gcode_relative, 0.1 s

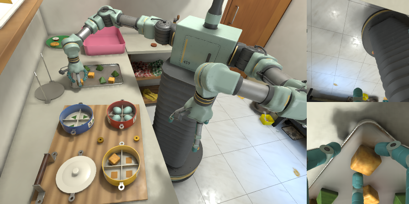R 306 -634 35, -1 0 -100, -59 -80 0, 55, tips 0 -35 146, 30 18 146, -31 18 147. L 438 113 238, 0 0 -100, 0 -100 0, 142, tips 0 82 147, 71 -41 147, -71 -41 147. Base. Camera 870 133 732, -67 -29 -69, -48 87 10

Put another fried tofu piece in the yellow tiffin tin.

T1 G91 G1 X-0.3 Y0.5 Z-0.9
